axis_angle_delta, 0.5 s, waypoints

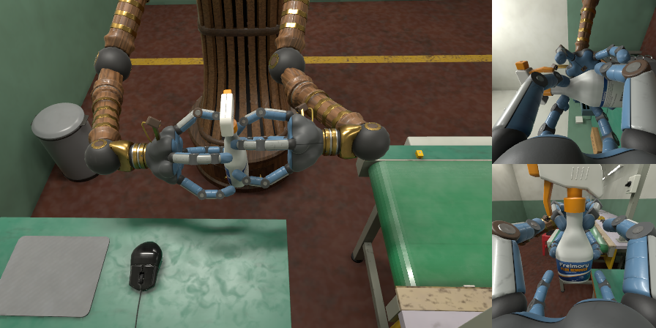R 821 8 174, -4 100 0, 70 2 -72, 148, tips 0 -84 179, 83 0 179, 0 83 179, -83 0 179. L 821 38 211, 0 -100 -2, -71 1 -71, 74, tips 0 65 179, 26 2 177, -1 -29 178, -67 2 179. Camera 1348 86 801, -62 -4 -78, -3 100 -3

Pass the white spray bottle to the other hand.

right position: 0.0 1.1 0.0; rotation: 0.05 -0.24 -0.97 0.2; gripper: 14.2; thumb: 0.0 0.6 0.0; index: -0.4 0.0 0.0; middle: 0.0 -0.4 0.0; ring: 0.3 0.0 0.0
left position: 0.0 0.0 0.1; rotation: -1.00 -0.05 -0.01 0.1; gripper: 5.9; thumb: -0.1 -1.6 -0.3; index: -1.1 -0.2 -0.5; middle: 0.3 1.2 -0.6; ring: 2.2 0.8 -0.4
